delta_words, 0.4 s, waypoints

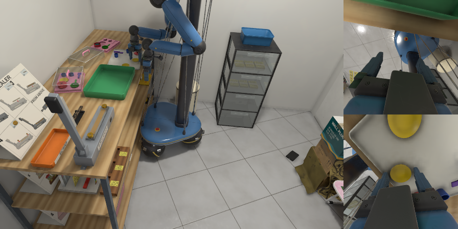R -240 863 1685, 0 100 0, -94 0 35, 69. L -120 838 1400, 0 100 0, 10 0 100, 94. Base. Camera 890, 4 65 76, 100 -6 0

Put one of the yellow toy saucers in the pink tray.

R down 2 close 17 L left 1 B500500500
